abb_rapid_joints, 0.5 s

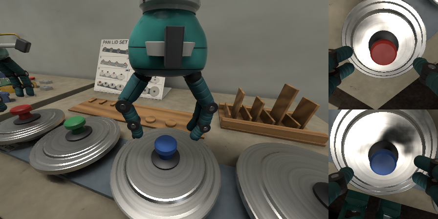R joints 140 18 -118 103 129 -43 151, 339 78 115, -1 1 -100, 41 -91 -1, 75, tips 0 -46 146, 12 46 147, -12 45 146. L joints 25 116 -34 114 -74 62 -123, 330 488 115, 1 0 -100, -76 -64 -1, 74, tips 0 46 145, 12 -45 146, -12 -45 146. Torso joints 467. Base. Head 19 29. Camera 193 30 235, 83 29 -49, 33 -94 0
T_ROB_R: MoveAbsJ [139.7,17.6,-118.3,103.2,128.7,-42.6,150.8], vmax, fine, tool0;
T_ROB_R: g_MoveTo 74.5;
T_ROB_R: Set_thumb [0.0,-46.3,145.6];
T_ROB_R: Set_index [11.5,45.5,146.6];
T_ROB_R: Set_middle [-11.5,45.1,146.4];
T_ROB_L: MoveAbsJ [25.2,115.6,-34.1,114.1,-73.7,61.8,-122.7], vmax, fine, tool0;
T_ROB_L: g_MoveTo 74.2;
T_ROB_L: Set_thumb [0.0,46.3,145.4];
T_ROB_L: Set_index [11.5,-45.1,146.4];
T_ROB_L: Set_middle [-11.5,-44.8,146.3];
Set_torso [467.3];
Set_base [0.0,0.0,0.0];
Set_head [19.2,29.0];

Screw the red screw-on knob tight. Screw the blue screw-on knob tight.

T_ROB_R: MoveAbsJ [144.3,25.1,-115.7,106.3,132.8,-48.4,147.1], vmax, fine, tool0;
T_ROB_R: g_MoveTo 75.6;
T_ROB_R: Set_thumb [0.0,-47.1,145.5];
T_ROB_R: Set_index [11.5,45.9,146.4];
T_ROB_R: Set_middle [-11.5,45.4,146.4];
T_ROB_L: MoveAbsJ [29.2,123.1,-35.1,110.7,-63.4,65.3,-131.2], vmax, fine, tool0;
T_ROB_L: g_MoveTo 74.6;
T_ROB_L: Set_thumb [0.0,46.9,145.3];
T_ROB_L: Set_index [11.5,-45.5,146.4];
T_ROB_L: Set_middle [-11.5,-45.2,146.3];
Set_base [0.0,0.1,0.0];
Set_head [19.1,29.0];
